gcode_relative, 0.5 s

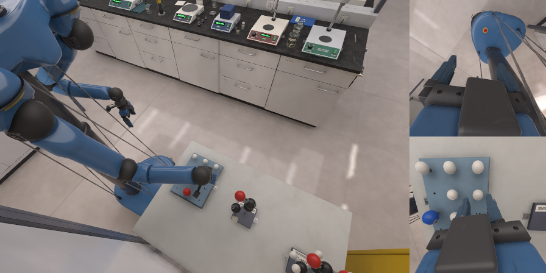R 560 -218 83, 13 32 -94, 93 -37 0, 39. L 81 215 63, 0 0 -100, 0 -100 0, 94. Base. Camera 576 -557 1002, -3 54 -84, 100 -5 -6

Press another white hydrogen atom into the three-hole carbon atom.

T1 G91 G1 X4.8 Y11.0 Z-33.6
